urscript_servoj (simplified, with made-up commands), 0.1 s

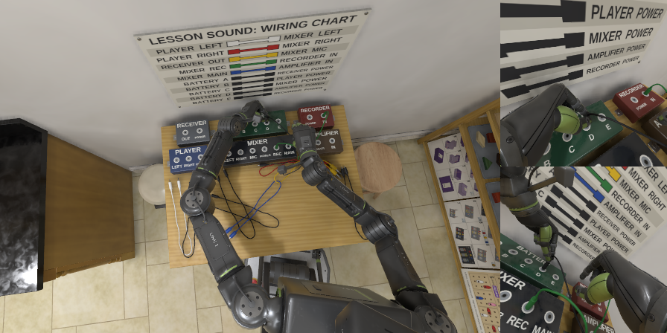R joints 49 -3 -58 79 -9 -60 54, 606 128 968, 47 15 -87, 84 22 49, 6, tips 15 32 124, 15 62 126, 6 43 74, -10 40 66, -22 39 60. L joints 70 41 -81 54 111 -32 12, 677 240 918, 5 -61 -79, -100 -8 0, 0, tips 16 -37 125, 18 -49 125, 7 -45 63, -11 -43 56, -22 -42 51. Torso joints 460. Base. Camera 239 246 1965, 21 3 -98, 13 -99 0
right: servoj([0.8469, -0.0562, -1.0182, 1.3778, -0.1621, -1.0540, 0.9359])
right: rq_move(240)
right: set_thumb([0.015, 0.032, 0.124])
right: set_index([0.015, 0.062, 0.126])
right: set_middle([0.006, 0.043, 0.074])
right: set_ring([-0.010, 0.040, 0.066])
right: set_little([-0.022, 0.039, 0.060])
left: servoj([1.2140, 0.7071, -1.4174, 0.9478, 1.9457, -0.5623, 0.2013])
left: rq_move(255)
left: set_thumb([0.016, -0.037, 0.125])
left: set_index([0.018, -0.049, 0.125])
left: set_middle([0.007, -0.045, 0.063])
left: set_ring([-0.011, -0.043, 0.056])
left: set_little([-0.022, -0.042, 0.051])
set_torso([0.460])
set_base([0.000, 0.000, 0.0000])

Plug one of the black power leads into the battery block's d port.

right: servoj([0.8484, -0.0577, -1.0180, 1.3733, -0.1610, -1.0520, 0.9357])
right: set_index([0.016, 0.061, 0.125])
right: set_little([-0.021, 0.039, 0.060])
left: servoj([1.2006, 0.6968, -1.4121, 0.9282, 1.9506, -0.5639, 0.1809])
left: set_thumb([0.016, -0.047, 0.122])
left: set_index([0.019, -0.040, 0.121])
left: set_middle([0.007, -0.044, 0.065])
left: set_ring([-0.011, -0.042, 0.058])
left: set_little([-0.022, -0.041, 0.053])
